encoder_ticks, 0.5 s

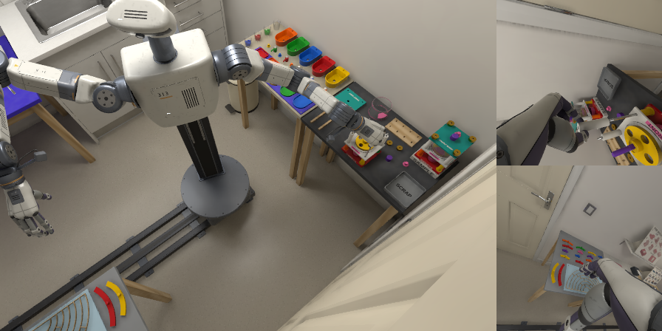R joints 41 123 -41 119 109 -46 8, 391 -487 405, 0 0 -100, 100 0 0, 96, tips 15 -12 123, 21 106 124, 4 106 125, -13 107 122, -28 104 102. L joints -13 49 31 108 8 -78 -5, 392 686 233, -24 66 -71, -94 -34 0, 5, tips 16 -33 124, 16 -59 125, 7 -45 62, -10 -43 56, -22 -42 51. Torso joints 790. Base. Camera 891 60 1276, -46 9 -88, 30 95 -6
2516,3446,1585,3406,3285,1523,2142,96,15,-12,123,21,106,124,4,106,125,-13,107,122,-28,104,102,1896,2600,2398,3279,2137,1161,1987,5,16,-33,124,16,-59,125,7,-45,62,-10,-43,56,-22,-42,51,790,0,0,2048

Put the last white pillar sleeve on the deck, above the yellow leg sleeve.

2514,3445,1589,3407,3283,1522,2145,96,15,-12,123,21,106,124,4,106,125,-13,107,122,-28,104,102,1894,2590,2387,3265,2126,1180,1992,0,17,-44,121,17,-49,122,7,-45,62,-10,-43,56,-22,-42,51,790,0,0,2048
